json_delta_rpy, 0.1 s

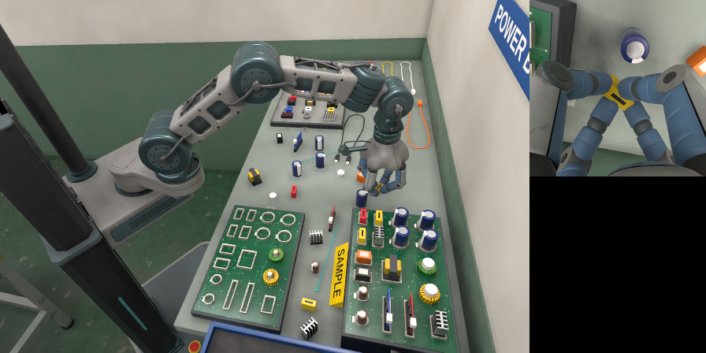R 499 -478 883, 0 -1 -100, 100 9 0, 23, tips 0 -21 156, 13 0 154, 0 22 158, -12 0 154. Base. Camera -80 -801 1531, 42 60 -68, 75 -65 -12

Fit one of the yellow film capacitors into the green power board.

{"arm": {"position": {"x": -21.6, "y": 16.8, "z": 0.5}, "rotation": {"roll": 0.1, "pitch": -0.1, "yaw": 2.3}, "grip": 0.05}}
